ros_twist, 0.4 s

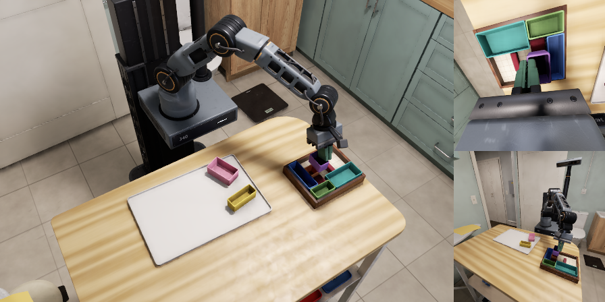R 606 238 982, 34 -3 -94, -5 -100 2, 2. Base. Camera 1104 -433 1930, -54 34 -77, 53 85 0

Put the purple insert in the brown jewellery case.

twist: {linear: {x: 0.002, y: 0.063, z: -0.040}, angular: {x: 0.00, y: -0.01, z: 0.06}}
gripper: {position: 0.000}
cmd_vel: {linear: {x: 0.000, y: 0.000}, angular: {z: 0.000}}
